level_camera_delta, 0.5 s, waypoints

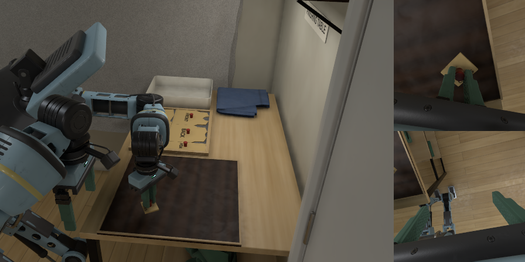R -228 513 563, 0 100 0, -7 0 -100, 110. L -122 732 823, 1 100 0, -59 0 -81, 15. Base. Camera 809, 2 50 86, 100 -3 0

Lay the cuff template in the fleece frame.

R500499501 L461492687500524501485 B500500500
